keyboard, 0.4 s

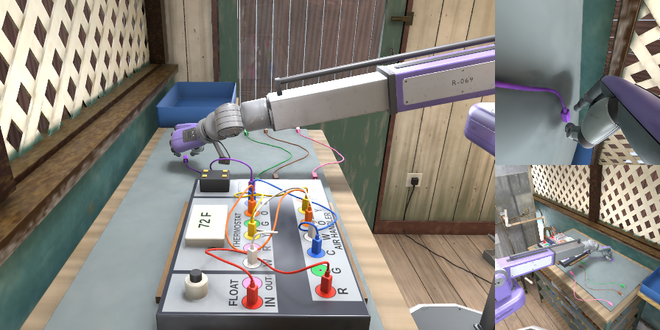R -175 428 1060, -12 63 77, -99 0 -15, 9, tips 15 28 122, 15 68 123, 6 36 87, -8 32 78, -18 32 71. Base. Camera 467, 0 40 92, 100 0 0

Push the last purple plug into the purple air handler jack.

> f14 w1 i3 x9 thumb 0 6 0 index 0 -4 -1
